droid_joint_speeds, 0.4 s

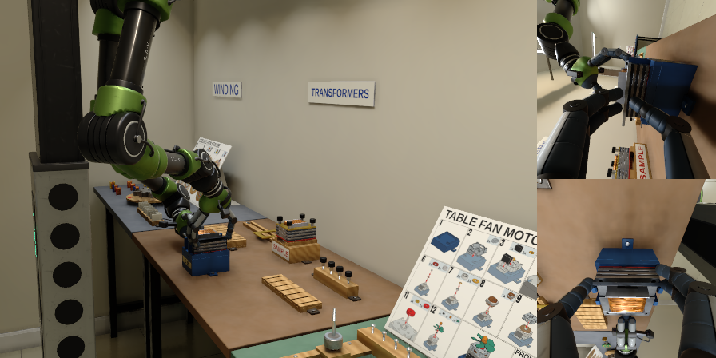R joints -44 -33 112 -23 -40 -124, 266 -44 925, 0 26 -97, -99 -11 -3, 88, tips 0 -54 146, 12 48 147, -12 55 146. L joints 24 -14 68 47 -85 -132, 263 76 912, 0 -100 5, 0 -5 -100, 8, tips 0 13 144, 12 -13 146, -12 -13 146. Torso joints 833. Base. Camera -216 -1375 1340, 44 88 -17, 90 -44 2

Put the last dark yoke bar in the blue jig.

[-0.02, 0.02, -0.04, -0.03, 0.01, 0.04, 0.41, 0.000, 0.000, -0.002, 0.000, 0.003, -0.002, 0.000, -0.001, -0.002, -0.24, -0.24, 0.59, -0.50, 0.25, 0.47, 0.91, 0.000, 0.000, 0.000, 0.000, -0.002, 0.003, 0.000, -0.004, 0.002, 0.000, 0.000, 0.000, 0.000]
